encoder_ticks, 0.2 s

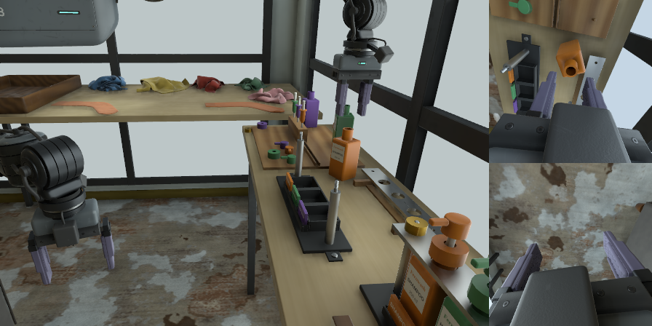R joints 7 -5 -37 91 0 -99 38, 391 24 750, 0 0 -100, 0 -100 0, 94. L joints 108 15 107 95 67 16 -38, 330 635 972, 0 0 -100, 30 95 0, 41. Torso joints 421. Base. Camera 938 128 1163, -85 34 -40, 37 93 1
2125,1988,1625,3078,2045,921,2477,94,3279,2220,3263,3129,2812,2225,1613,41,421,0,0,2048

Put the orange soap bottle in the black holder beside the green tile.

2125,1988,1625,3077,2045,921,2477,94,3264,2226,3275,3123,2804,2212,1614,41,421,0,0,2048
